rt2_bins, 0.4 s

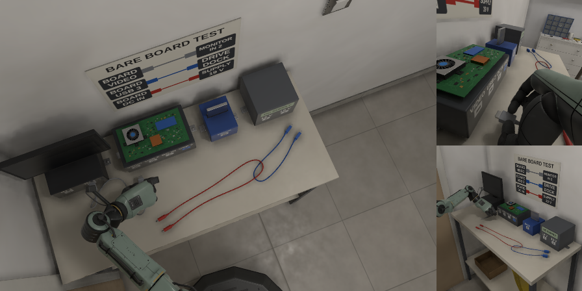R 651 157 41, 44 -4 -90, 6 -100 7, 6, tips 22 38 129, 24 72 131, 8 54 76, -14 51 68. Camera 354 -27 1418, 25 -7 -97, -28 -96 0

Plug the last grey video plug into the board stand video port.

0 130 129 128 129 128 128 255 128 128 128 128 128 128 128 128 128 128 128 128
